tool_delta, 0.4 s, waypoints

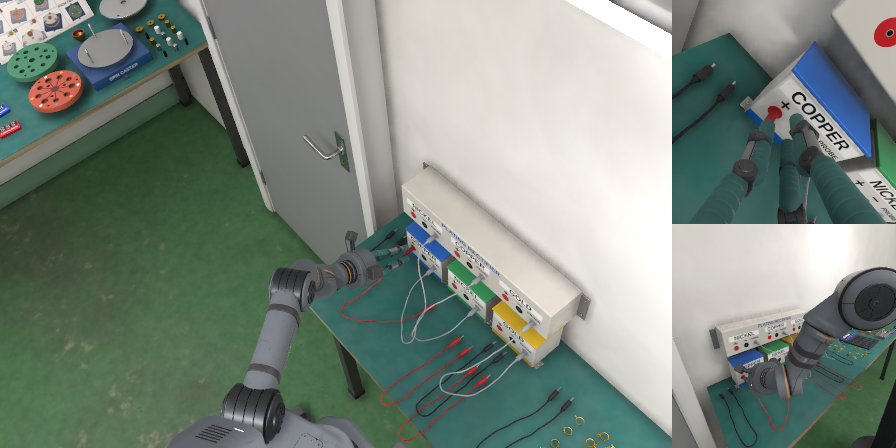R -44 1680 1109, 69 48 54, 38 -88 29, 21. Base. Camera 2564, -11 80 59, 99 14 0

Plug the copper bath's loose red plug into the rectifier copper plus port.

R388485459500485508479 B500500500
